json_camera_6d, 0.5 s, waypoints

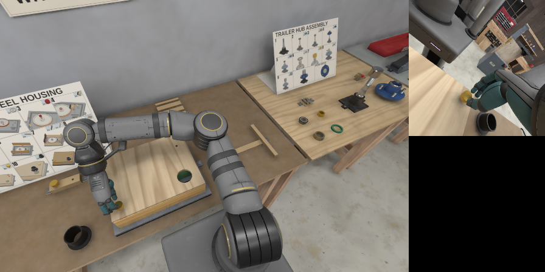R -257 187 565, 0 63 78, 25 75 -61, 13, tips 13 26 105, 18 52 105, 3 53 105. Base. Camera 1484, 0 -63 -78
{"arm": {"position": [-0.257, 0.187, 0.565], "rotation": [0.968, -0.197, 0.156, 0.251, 0.752, -0.610], "gripper": 0.013, "thumb": [0.013, 0.026, 0.105], "index": [0.018, 0.052, 0.105], "middle": [0.003, 0.053, 0.105]}, "base": [0.000, 0.000, 0.000]}

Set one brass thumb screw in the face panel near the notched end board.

{"arm": {"position": [-0.262, 0.189, 0.571], "rotation": [0.969, -0.195, 0.154, 0.249, 0.753, -0.610], "gripper": 0.013, "thumb": [0.013, 0.027, 0.104], "index": [0.017, 0.052, 0.105], "middle": [0.003, 0.052, 0.105]}, "base": [0.000, 0.000, 0.000]}
